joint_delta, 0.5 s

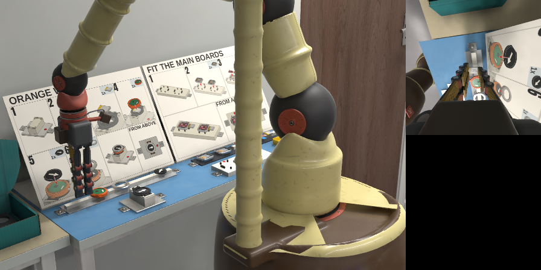R joints -25 22 31 90 0 36 -63, 554 244 57, 1 0 -100, 100 -3 1, 24. Torso joints 250. Camera -753 829 721, 75 -56 -36, -60 -80 -2

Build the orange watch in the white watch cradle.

R550407527601502468913497
